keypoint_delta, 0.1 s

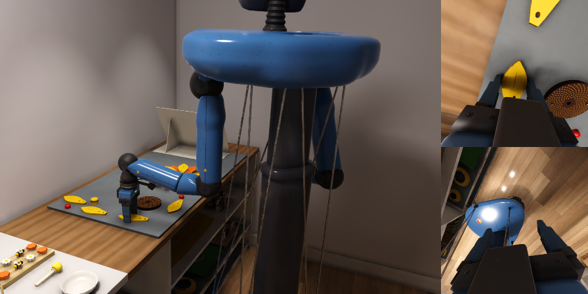R 293 759 1586, 0 100 0, 92 0 40, 94. L -330 750 1344, 0 100 0, 16 0 99, 56. Base. Camera 1527, 1 32 95, 100 -4 0

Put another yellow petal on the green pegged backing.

R500500500 L500500500497499485502500515 B500500500
